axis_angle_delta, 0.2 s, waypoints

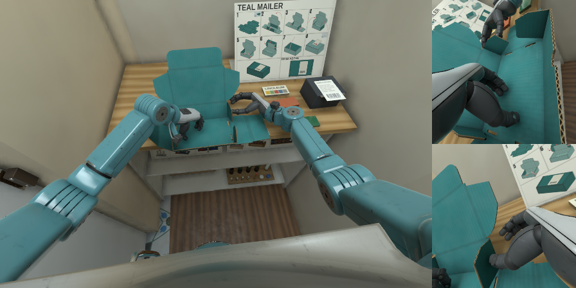R 623 -149 886, 17 94 -31, 98 -18 0, 42, tips 15 19 124, 21 76 125, 4 77 125. L 538 21 858, 4 3 -100, -65 76 0, 47, tips 15 -16 124, 21 -78 125, 4 -78 126. Base. Head -8 57. Camera 122 -10 1395, 55 -8 -83, -14 -99 0

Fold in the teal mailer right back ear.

right position: 1.6 4.3 -0.5; rotation: -0.02 0.04 -1.00 2.2; gripper: 4.5; thumb: 0.0 -0.3 0.0; index: 0.0 0.1 0.0
left position: -0.3 0.4 -1.1; rotation: 0.75 0.65 -0.13 1.4; gripper: 4.8; thumb: 0.2 0.3 0.1; index: 0.0 0.2 0.0
base: 0.0 0.0 0.0
head: 0.2 0.0
